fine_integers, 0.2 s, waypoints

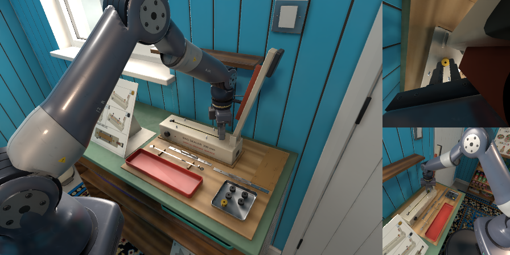R 464 -386 103, 0 0 -100, -100 -6 0, 18. Base. Camera -168 -311 600, 81 4 -59, 1 -100 -6
46405,-38579,10326,-22891,21515,9,1817,0,0,0

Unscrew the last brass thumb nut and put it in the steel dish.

46658,-38602,10363,-17271,26246,11,3344,-5,2,-1
